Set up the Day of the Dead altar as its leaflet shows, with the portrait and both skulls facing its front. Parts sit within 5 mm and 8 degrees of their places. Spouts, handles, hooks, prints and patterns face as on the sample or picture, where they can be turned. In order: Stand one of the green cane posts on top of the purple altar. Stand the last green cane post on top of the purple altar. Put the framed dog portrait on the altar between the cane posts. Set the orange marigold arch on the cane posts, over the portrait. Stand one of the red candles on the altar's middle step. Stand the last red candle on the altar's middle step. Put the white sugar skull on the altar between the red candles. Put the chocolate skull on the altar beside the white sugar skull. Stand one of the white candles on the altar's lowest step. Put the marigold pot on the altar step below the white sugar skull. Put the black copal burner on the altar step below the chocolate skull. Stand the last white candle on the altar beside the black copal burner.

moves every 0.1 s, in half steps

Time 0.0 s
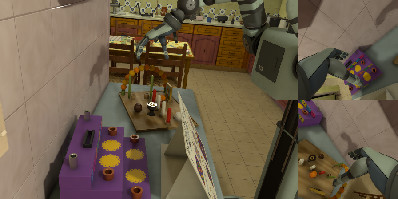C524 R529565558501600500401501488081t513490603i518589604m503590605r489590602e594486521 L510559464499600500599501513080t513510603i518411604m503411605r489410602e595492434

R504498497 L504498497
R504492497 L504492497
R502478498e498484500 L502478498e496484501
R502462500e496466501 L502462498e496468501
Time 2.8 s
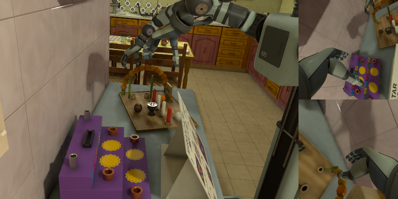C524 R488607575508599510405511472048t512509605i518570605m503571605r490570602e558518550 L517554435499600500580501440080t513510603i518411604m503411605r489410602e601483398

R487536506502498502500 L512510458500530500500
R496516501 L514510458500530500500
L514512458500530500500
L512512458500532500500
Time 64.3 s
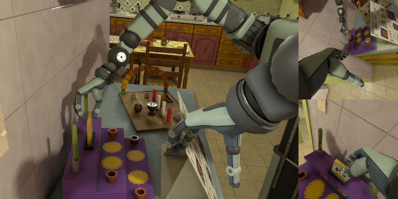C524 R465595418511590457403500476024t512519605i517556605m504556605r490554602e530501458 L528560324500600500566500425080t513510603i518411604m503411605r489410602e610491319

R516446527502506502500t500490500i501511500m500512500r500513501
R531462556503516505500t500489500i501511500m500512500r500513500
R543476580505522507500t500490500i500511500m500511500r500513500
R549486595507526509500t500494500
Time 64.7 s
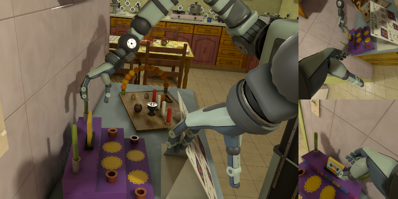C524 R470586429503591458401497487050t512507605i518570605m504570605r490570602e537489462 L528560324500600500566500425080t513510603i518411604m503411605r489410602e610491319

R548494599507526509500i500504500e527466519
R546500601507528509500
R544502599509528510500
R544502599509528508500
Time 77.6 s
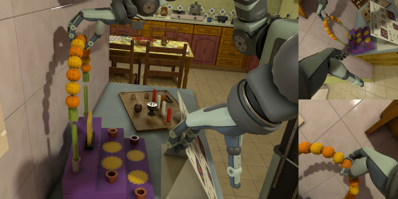C524 R459542417453588494413453485023t513521604i518556605m503557605r489554602e562475443 L528560323500600500566500425080t513510603i518411604m503411605r489410602e610491319

R500518502
R502510502
R504502501
hold
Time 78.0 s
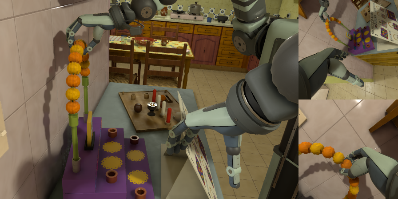C524 R459545417454589494413454485023t513521604i518556605m503557605r489554602e561476442 L528560324500600500566500425080t513510603i518411604m503411605r489410602e610491319

hold
R501498504
R501500504
R501510504
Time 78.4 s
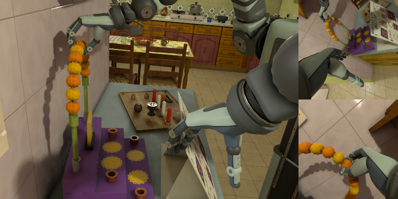C524 R459546417454588494413453485023t513521604i518556605m503557605r489554602e560476442 L528560324500600500566500425080t513510603i518411604m503411605r489410602e610491319

R503520505
R504524503
R504524501
R504522503
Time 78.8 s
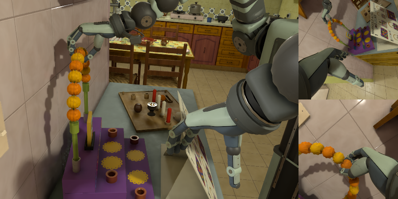C524 R459551417454589494413454485023t513521604i518556605m503557605r489554602e558477441 L528560324500600500566500425080t513510603i518411604m503411605r489410602e610491319

R504516503
R504508503t499520494i499488496m501495499
hold
hold
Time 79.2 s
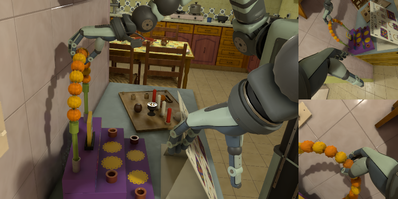C524 R460553417454589494413454485009t511531602i517550603m504555605r490552602e558478441 L528560323500600500566500425080t513510603i518411604m503411605r489410602e610491319

Ri499490497m500492498r501497499
Rt502508498r500499500
Rt501505498i500495499m500497499
Rt501505499i500494499m500498500
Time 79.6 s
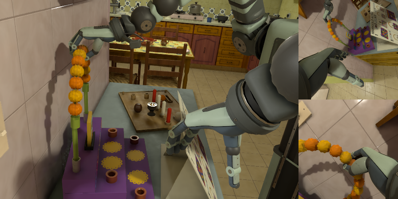C524 R459553417454589494413454485000t513537601i517547603m504550603r490551601e557478441 L528560324500600500566500425080t513510603i518411604m503411605r489410602e610491319

R506494503t500506498i500493499m500497500r500499500
Ri500493498
Rt500508497m500497499
R502498502500498500500t499509497i500492497r500499500
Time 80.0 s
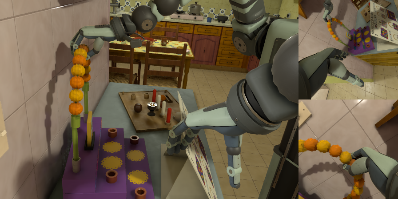C524 R460553417454589494413454485000t514536601i517546603m504548604r490550601e558478441 L528560324500600500566500425080t513510603i518411604m503411605r489410602e610491319

R502498502
R500498502
R498498502500502498500r500499500
R496498501501502496500m500497499
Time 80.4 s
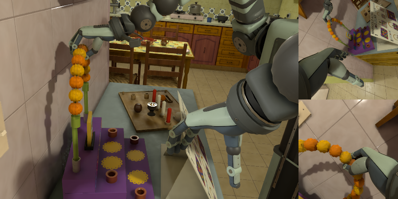C524 R459553417455589495412454486000t513536602i517546603m504548604r490549601e557478441 L528560324500600500566500425080t513510603i518411604m503411605r489410602e610491319

R494498499501500496500
R496500499503500496500
R500502498
R503504496504500501500
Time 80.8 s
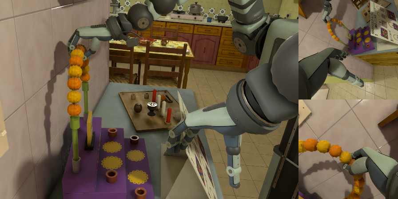C524 R458553416457590496411456485000t513536602i517546603m504547604r490549601e557479440 L528560324500600500566500425080t513510603i518411604m503411605r489410602e610491319

R505506497506500501500t498509496i500492497r500499500
R505506495506498501500
R505506495504498501500
R504508499
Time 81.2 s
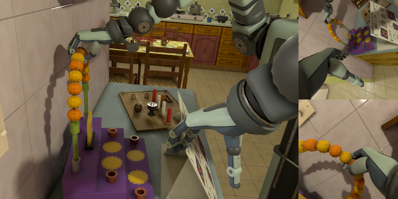C524 R458555414456590499411457483000t513536601i517546603m504547604r490548601e557480438 L528560323500600500566500425080t513510603i518411604m503411605r489410602e610491319

R504508503502500500500
R501508504
R502506502
hold
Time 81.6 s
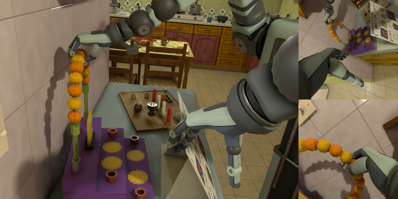C524 R459557415456590500411457484000t513537601i517546603m504547603r490548601e556481437 L528560324500600500566500425080t513510603i518411604m503411605r489410602e610491319

Rt497508497r500499500
R502500502
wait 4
R502500502
hold
Ri500491497m500499500r500499500
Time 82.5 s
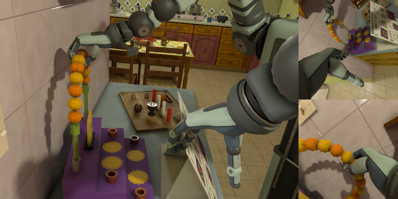C524 R458557414456590500411457484000t512537601i518545603m504546603r490547601e556481437 L528560324500600500566500425080t513510603i518411604m503411605r489410602e610491319

Ri500492497
hold
R502500502t498506498i499494498m500499500
Rt499502499i500498499
Rt500499500i500501500m500501500r500501500
hold
Rt500499500i500501500m500502500r500502500
Rt500499500i500501500m500502500r500502500
Rt500497500i500503500m500504500r500504500
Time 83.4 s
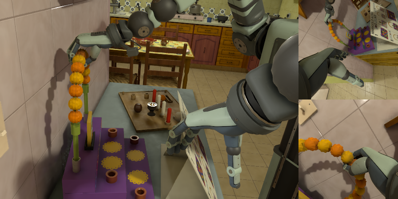C524 R458557414456590500411457483000t512535602i518547604m504547603r490548601e556481437 L528560324500600500566500425080t513510603i518411604m503411605r489410602e610491319

Rt500490501i500509501m500508501r500509500
Rt500484502i500513501m500512501r500511501
Rt500483502i500515501m500514501r500510501
Rt500484502i500514501m500514501r500511501
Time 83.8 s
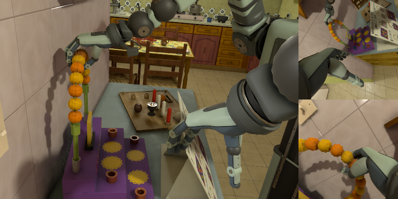C524 R458557414456590500411457483024t512522603i518559605m504558604r490558602e556481437 L528560324500600500566500425080t513510603i518411604m503411605r489410602e610491319

Rt500489501r500510500
Rr500508500
Rt501497500
hold
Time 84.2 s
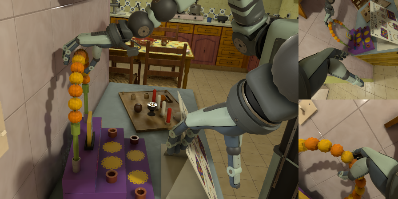C524 R458557414456590500411457483044t513511604i518568605m504568605r490569602e556481437 L528560324500600500566500425080t513510603i518411604m503411605r489410602e610491319

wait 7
R502498502
R500498502
R500496502
R499496504
R498494502
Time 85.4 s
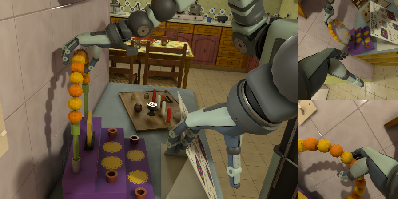C524 R458557414456590500411457483044t513511604i518568605m504568605r490569602e556481437 L528560324500600500566500425080t513510603i518411604m503411605r489410602e610491319

R500482502
R502468502
R503460505
R503462505
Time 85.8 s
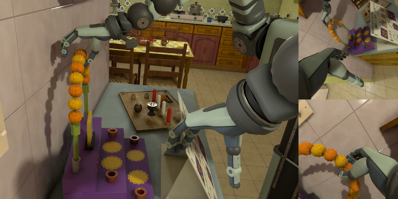C524 R458551414456590500412457483044t513511604i518568605m504568605r490569602e558479438 L528560324500600500566500425080t513510603i518411604m503411605r489410602e610491319

R502476502
hold
hold
hold
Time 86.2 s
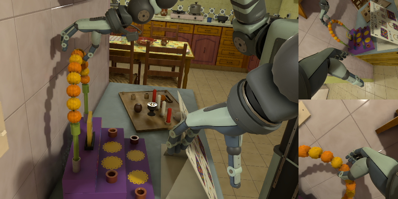C524 R458548414456590500411457483044t513511604i518568605m504568605r490569602e559478439 L528560324500600500566500425080t513510603i518411604m503411605r489410602e610491319

R502482502t500501500i500499500r500499500
R505464507
R518456523498496498500
R533458542499492496500
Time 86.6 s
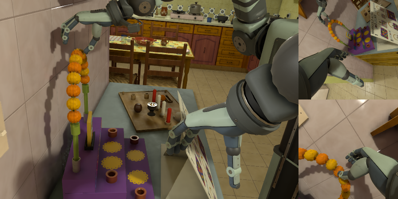C524 R459542416457590499411457482043t513512604i518567605m504568605r490568602e562475442 L528560323500600500566500425080t513510603i518411604m503411605r489410602e610491319

R548488563501488492500
R558520579502484490500
R561540583502484488500
R559548581502484488500
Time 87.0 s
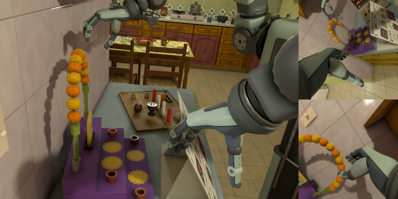C524 R471544431463593496411463472043t513512604i518567605m504568605r490568602e568468457 L528560324500600500566500425080t513510603i518411604m503411605r489410602e610491319

R558552577502484490500
R558554575502484490500
R559556573502484488500
R559560573502484488500e487508551
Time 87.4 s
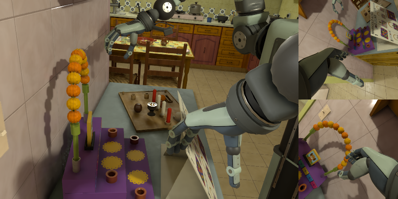C524 R484557447471595493413471461043t513512604i518567605m504568605r490568602e568468475 L528560324500600500566500425080t513510603i518411604m503411605r489410602e610491319

R557560572504484490500e480510521
R555560568504484490500e471514513
R555562568504484490500e459522515
R555562568504484490500e450528518
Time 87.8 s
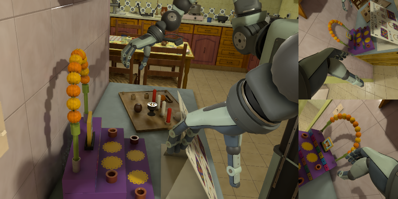C524 R497570463479597492416478450043t513512604i518567605m504568605r490568602e562471480 L528560324500600500566500425080t513510603i518411604m503411605r489410602e610491319

R555564570503484492500e442536521
R555564570503486492500e436544522
R553564568504486490500e436552528
R554564566504486490500e452554547
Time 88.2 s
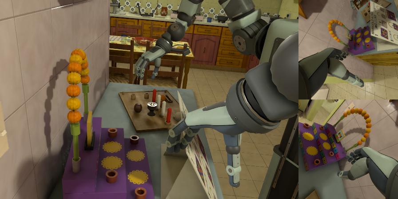C524 R509584478486599493421484441043t513512604i518567605m504568605r490568602e549480486 L528560324500600500566500425080t513510603i518411604m503411605r489410602e610491319

R553566568505484493500e469554566
R554566566505484493500e478554569
R554568566505486493500
R552568564505488493500
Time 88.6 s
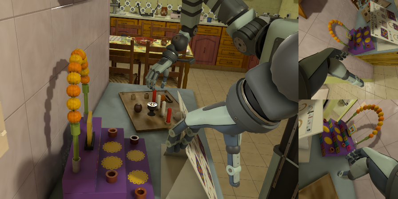C524 R521600493493600495428491431043t513512604i518567605m504568605r490568602e544492501 L528560324500600500566500425080t513510603i518411604m503411605r489410602e610491319

R550568563505486493500
R549570561505486495500
R547570557505488495500e510560559
R540564549505490495500e514554549
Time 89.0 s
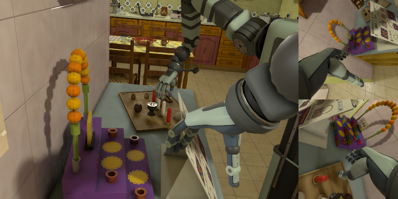C524 R532616507498600498435497424043t513512604i518567605m504568605r490568602e545507515 L528560324500600500566500425080t513510603i518411604m503411605r489410602e610491319

R529552535505492497500e510544534
R517536519
R509518506502498498500
hold
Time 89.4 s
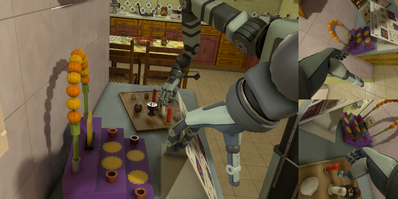C524 R537624513500600500438500422043t513512604i518567605m504568605r490568602e546514520 L528560324500600500566500425080t513510603i518411604m503411605r489410602e610491319

hold
hold
hold
hold
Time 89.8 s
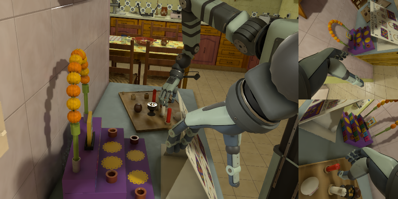C524 R537624513500600500438500421043t513512604i518567605m504568605r490568602e546514520 L528560324500600500566500425080t513510603i518411604m503411605r489410602e610491319

R502498498
hold
R503498496
hold
hold
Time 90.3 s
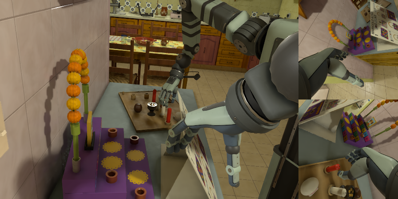C524 R537624512500600500438500421043t513512604i518567605m504568605r490568602e546514520 L528560324500600500566500425080t513510603i518411604m503411605r489410602e610491319

R502498500
R504504501t500503500i500496500m500497500r500496500
R510518500t500507500i500493500m500493500r500493500
R512532498t500510500i500490500m500490500r500490500
R508542499t500511500i500489500m500489500r500489500
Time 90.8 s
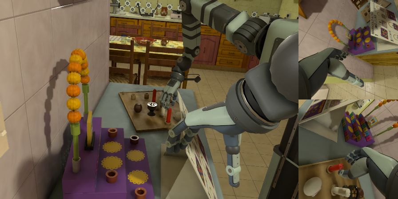C524 R538628512500600500438500421032t513517604i518561605m504562605r490562602e547517522 L528560324500600500566500425080t513510603i518411604m503411605r489410602e610491319

R504540501t500511500i500489500m500489500r500489500
R502532500500502500500t500508500i500494500m500496500r500495500
R502520498t500503500i500495500m500495500r500495500
Rt500501499i499497499m500499500r500496500
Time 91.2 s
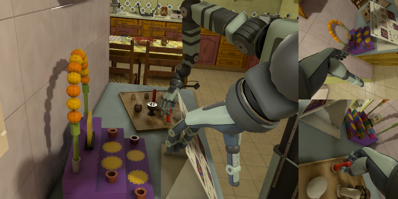C524 R538636512500600500437500422014t513526605i518552606m504553605r490552602e549523526 L528560324500600500566500425080t513510603i518411604m503411605r489410602e610491319

Rt500507497i499495498m500497499r500495500
Rt501513495i499493497m500497498
Rt501515495i500493497
Rt501509498i500495499m500497499r500498500
